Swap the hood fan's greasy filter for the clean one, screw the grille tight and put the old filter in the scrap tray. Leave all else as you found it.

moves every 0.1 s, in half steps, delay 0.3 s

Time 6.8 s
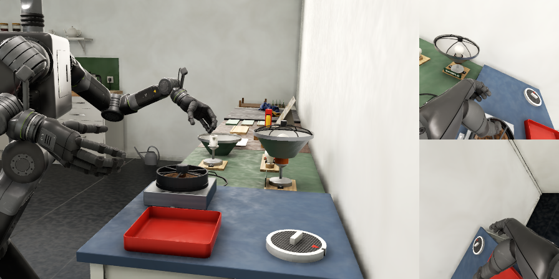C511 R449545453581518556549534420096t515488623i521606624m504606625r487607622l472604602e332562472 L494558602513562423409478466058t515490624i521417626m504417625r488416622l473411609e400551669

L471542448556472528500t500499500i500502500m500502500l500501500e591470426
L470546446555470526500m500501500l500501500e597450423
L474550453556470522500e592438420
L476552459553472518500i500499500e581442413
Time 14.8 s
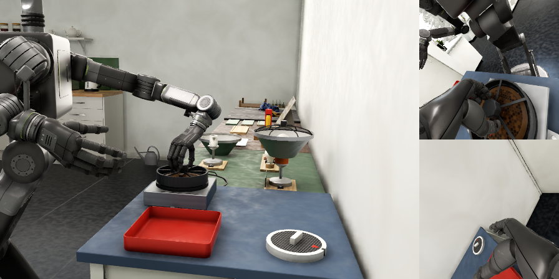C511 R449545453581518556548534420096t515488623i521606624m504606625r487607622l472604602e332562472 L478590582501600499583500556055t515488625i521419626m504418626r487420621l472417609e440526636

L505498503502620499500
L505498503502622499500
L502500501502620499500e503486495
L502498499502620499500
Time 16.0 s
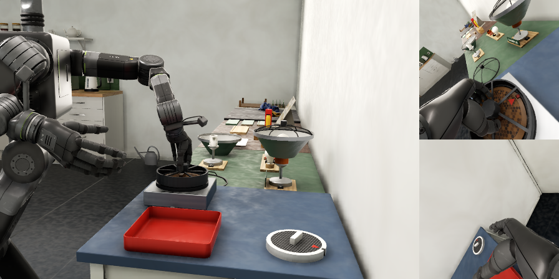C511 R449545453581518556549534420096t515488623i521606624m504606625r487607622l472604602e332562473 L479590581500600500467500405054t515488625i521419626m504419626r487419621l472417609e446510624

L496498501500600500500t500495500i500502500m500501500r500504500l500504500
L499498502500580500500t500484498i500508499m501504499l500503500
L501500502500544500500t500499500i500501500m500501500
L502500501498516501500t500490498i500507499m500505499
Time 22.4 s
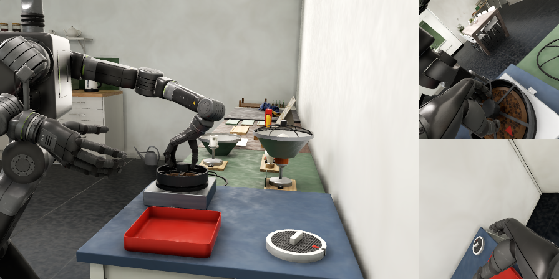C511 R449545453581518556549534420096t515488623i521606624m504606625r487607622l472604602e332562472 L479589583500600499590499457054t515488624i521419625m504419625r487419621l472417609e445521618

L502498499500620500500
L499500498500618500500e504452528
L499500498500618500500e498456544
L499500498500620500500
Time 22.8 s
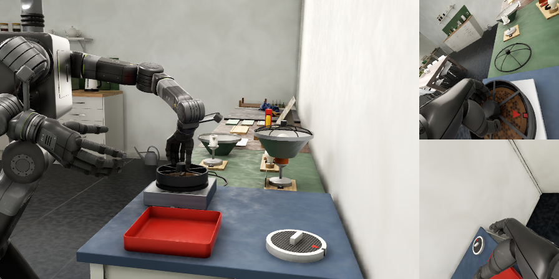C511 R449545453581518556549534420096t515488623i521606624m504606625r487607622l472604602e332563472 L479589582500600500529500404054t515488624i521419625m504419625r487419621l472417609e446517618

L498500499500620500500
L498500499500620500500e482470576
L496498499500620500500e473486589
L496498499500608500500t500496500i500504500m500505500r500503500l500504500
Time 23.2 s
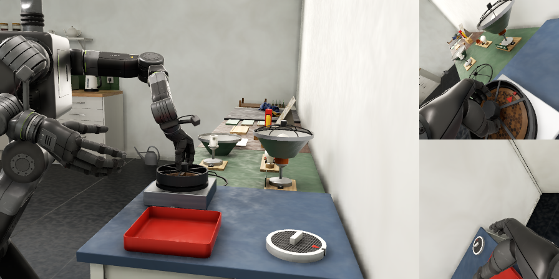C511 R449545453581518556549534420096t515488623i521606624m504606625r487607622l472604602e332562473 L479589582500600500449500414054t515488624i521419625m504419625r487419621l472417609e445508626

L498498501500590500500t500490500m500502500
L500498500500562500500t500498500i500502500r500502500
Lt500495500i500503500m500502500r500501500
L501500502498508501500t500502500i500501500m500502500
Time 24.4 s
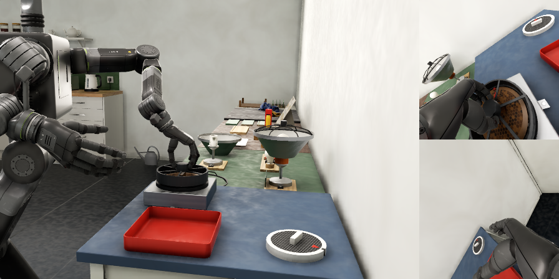C511 R449545453581518556549534420096t515488623i521606624m504606625r487607622l472604602e332563472 L478589581500600500400500495038t515480624i521428625m504427625r487427621l472428609e438501648

Lt503467490i499514496m500506498
L502498501500486500500t503465488i499517495m500509497r500501500
L505498503500460500500t503466488i499518495m501511497r500502500l500501500
L507498504500428500500t503466488i499519495l500502500
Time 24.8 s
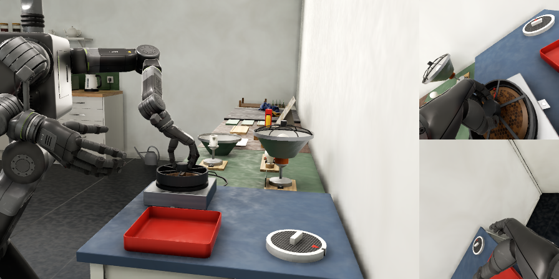C511 R449545453581518556549534420096t515488623i521606624m504606625r487607622l472604602e332563472 L478589581500600500400500495035t515478624i521430625m504428625r487432621l472431609e438501648

L507498504500400500500
L508498506500384500500r500501500
L508498506500378500500
L507498509500376500500
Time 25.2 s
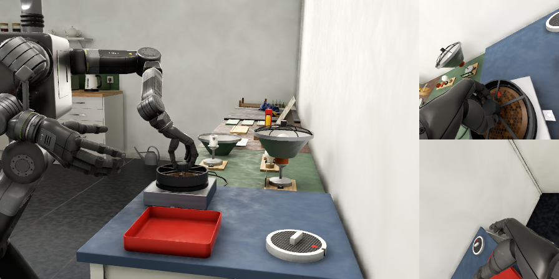C511 R449545453581518556549534420096t515488623i521606624m504606625r487607622l472604602e332563472 L478589581500600500407500463033t515477624i521430625m504428625r487434621l472432609e441504643

L505498509500376500500
L503500510501376502500e509518431
L503498510501376502500e509502435
L502498508500378500500t506465487m500511496e500526456
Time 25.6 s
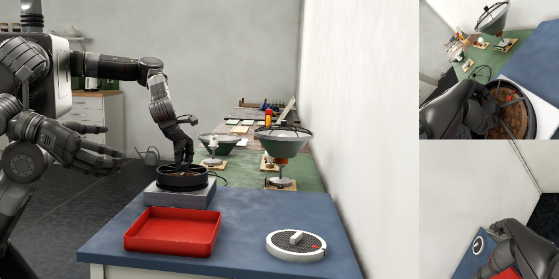C511 R449545453581518556549534420096t515488623i521606624m504606625r487607622l472604602e332563472 L479589581500600499463500407033t514477624i521430625m504428625r487434621l472432609e445512629

L500498508500376500500
L498498509500376500500
L498498507500376500500
L498498507500378500500e495508520
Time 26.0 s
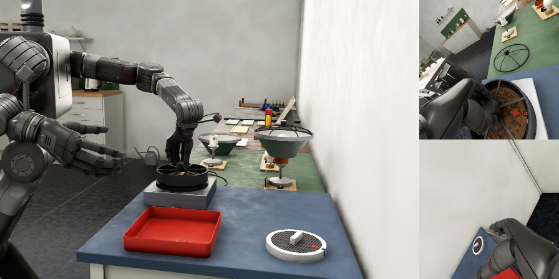C511 R449545453581518556549534420096t515488623i521606624m504606625r487607622l472604602e332562473 L479588582500600500545500411033t513477624i521430625m504428625r487435621l472433609e446516618

L498498507500376500500e496494543
L497498505499376498500
L497498505499378498500t506467488m501512496
L497498503498378501500
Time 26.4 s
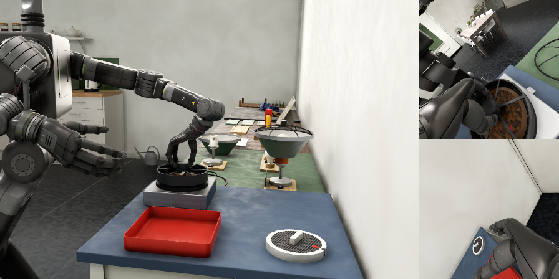C511 R449545453581518556549534420096t515488623i521606624m504606625r487607622l472604602e332562473 L479588583500600500596500473033t515477624i521430626m504428625r487435621l472433609e445522617

L497498503498376501500
L498498501498374499500
L498498501499374498500
L500498500498386499500
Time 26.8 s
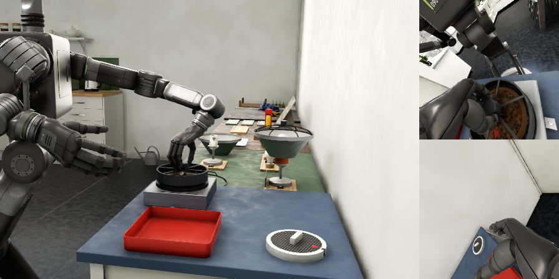C511 R449545453581518556549534420096t515488623i521606624m504606625r487607622l472604602e332562472 L478588583500600501585500552033t515477624i521429626m504428625r487435621l472433609e442524633

L500498500498402501500
L500496500498432501500
L500492500498466499500t502467488i499520494
L501492502499488498500
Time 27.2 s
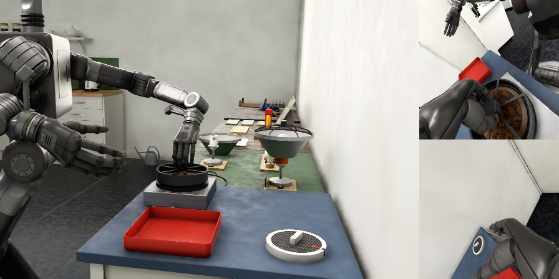C511 R449545453581518556549534420096t515488623i521606624m504606625r487607622l472604602e332562472 L477588582500600501521499598033t517476624i521429626m504428625r487435621l472433609e432525654

hold
L502498501500500500500
hold
hold
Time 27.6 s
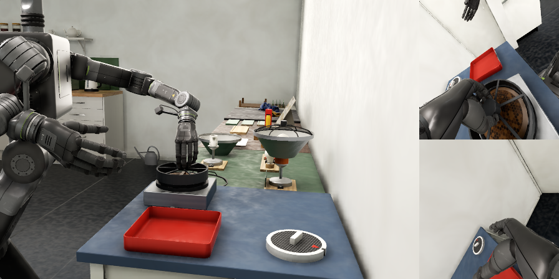C511 R449545453581518556549534420096t515488623i521606624m504606625r487607622l472604602e332562472 L477587582500600500498500600033t516476624i521429626m504428625r487435621l472433609e428523661

hold
hold
hold
L500496500
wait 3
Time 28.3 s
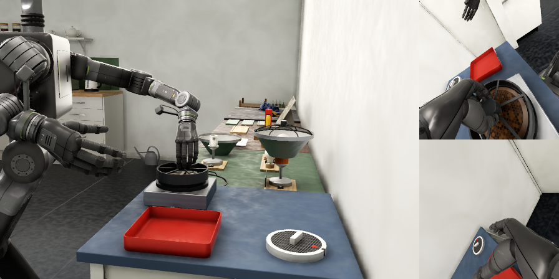C511 R449545453581518556549534420096t515488623i521606624m504606625r487607622l472604602e332562472 L477587582500600500499500600033t516476624i521429626m504428625r487435621l472433609e428523660

R510508514502496501500t500502501i500498501m500497500r500497500l500498501 L501482502t501470490i500518495
R523520529507494504500t500508501i500492501m500492500r500492500l500494503 L501466504t501473492i500516495m500510497
R538536547514488506500t500511501i500489501m500488500r500488500l500492504 L503450518t500476493
R550546565517486508500t500512500i500487500m500488500r500488500 L505450538t501477494i499514496m500509497
R555550578517482510500t500512500i500489500m500488500r500488500l501495502 L508460564t501478494i499513497
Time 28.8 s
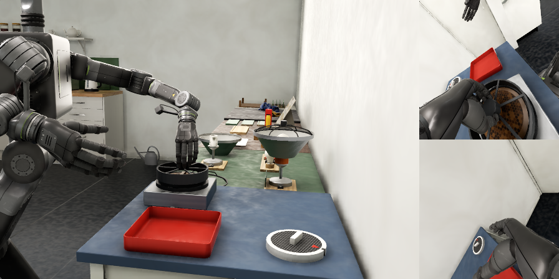C511 R450545454580518557549535420096t515488623i521605624m504606625r487606622l472604603e332563472 L477586582500600500499500600033t516476624i521429626m504428625r487435621l472433609e428523661

R556548588515480510500t500512500i500489500m500488500r500488500l501493503 L510478587t501479494i499512497
R555544592513478509500t500514500i500488500m500488500r500488500l500488503 L509494599t501479495m501508498
R553538597513478509500t500513500i500489500m500488500r500488500l500485502 L510498601t501480495
R549532600509478510500t500511500i500488500m500488500r500488500l500487500 L509498599i499512497
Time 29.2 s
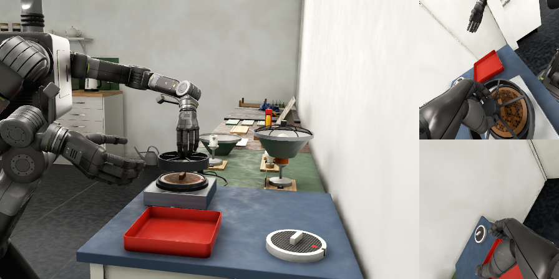C511 R458554465574515566554545429072t515503624i521590625m504591625r488591622l472596607e340568471 L478577588500600500499500600034t515477624i522430625m503428625r487435621l472433609e425518665

R545528601505476509500t500509500i500489500m500489500r500489500l500490499 L511498599i499511497
R542522603505476509500t500507500i500494500m500495500r500495500l500496500 L511500597
R538518606504474507500t500502500i500497500m500496500r500497500l500495500 L511498597
R534514607500474508500t500499500m500499500l500496500 L510498593
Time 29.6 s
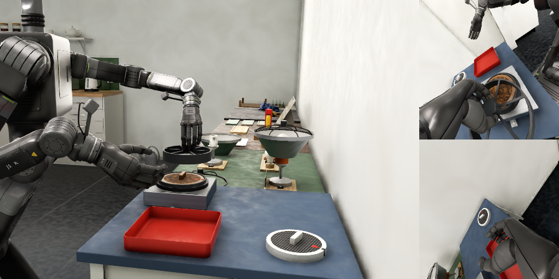C511 R469562485562513577561555442042t515518624i521575626m504576625r488576622l473579609e351574470 L480576608500600500499500600034t515478624i521430625m504428625r487435621l472433609e418518672

R529512610496474507500t500503499i500496499m500497499 L509498589
R525508609493476506500t500502500i500499500m500499500 L507498569t502481496
R518508613490476503500t500504500i500498500m500499500 L505498546
R509510614471482494500t501508498i500496499m500498499 L502498522
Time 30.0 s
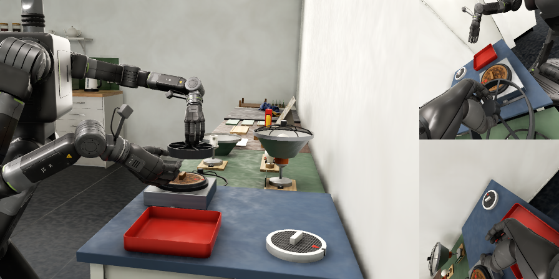C511 R476566507547514587567559455030t515523624i521569626m504569625r488569622l472572609e365579471 L482576627500600500499500600034t515477624i521429625m504428625r487435621l472433609e414518676

R504510615448488484500t500499500i500501500m500501500
R498508617435490475500
R497508619430486474500t499496501e573506546
R494510618431482476500e588498538
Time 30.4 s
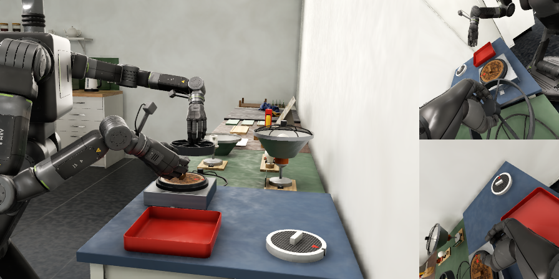C511 R480569530532523592573556460024t515528624i521566625m504567625r488569622l472571609e379583477 L484577638500600500499500600034t515478625i521429625m504428625r487435621l472433609e413518677

R495512616431480478500e611488531
R494516618432476482500e628476534
R495522616433474484500e638460538
R495534605436472487500e613460555
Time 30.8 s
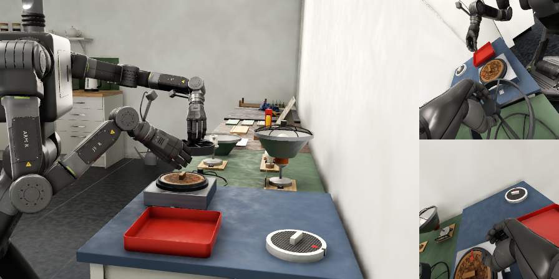C511 R480572553531557576583522449028t515526624i521568625m504569625r488569622l472571609e393584487 L484577639500600500499500600034t515478625i521429625m504428625r487435621l472433609e413518677

R495542591441474492500e575470566
R494542560455478496500e539482551
R496534530470484498500e520488528
R498522507485492500500
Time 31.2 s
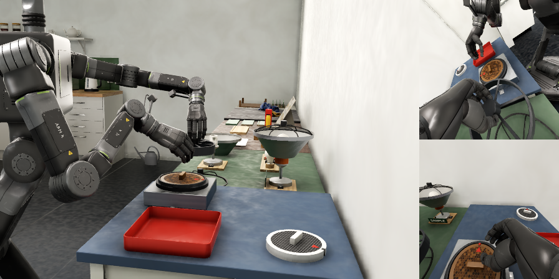C511 R479578575529583548592490461028t515526624i521568625m504569625r488569622l472571609e417578495 L484577639500600500499500600034t515478625i521429625m504428625r487435621l472433609e413518677

hold
R497500497500498500500
hold
L498496499
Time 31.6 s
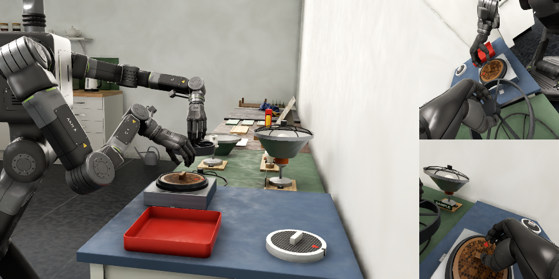C511 R479586583527592530595480475028t515526624i521568625m504569625r488569622l472571609e423576502 L484577639500600500499500600034t515478625i521429625m504428625r487435621l472433609e413518677

R498506499
R497520497
R494532493
R494538493
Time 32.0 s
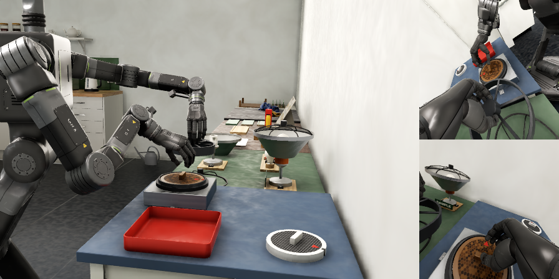C511 R479586582526592530595480476028t515526624i521568625m504569625r488569622l472571609e423576502 L484577638500600500499500600034t515478625i521429625m504428625r487435621l472433609e413518677

R496536495
R497532497
R497520497
hold
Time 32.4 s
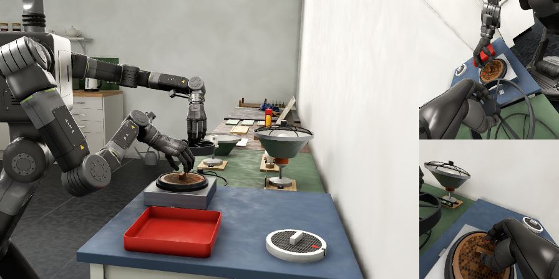C511 R478592582526592530595480476028t515526624i521568625m504569625r488569622l472571609e420577500 L484577638500600500499500600034t515478625i521429625m504428625r487435621l472433609e413518677

R499502498
hold
Rt500504500i500495500m500495500r500495500l500495500
hold
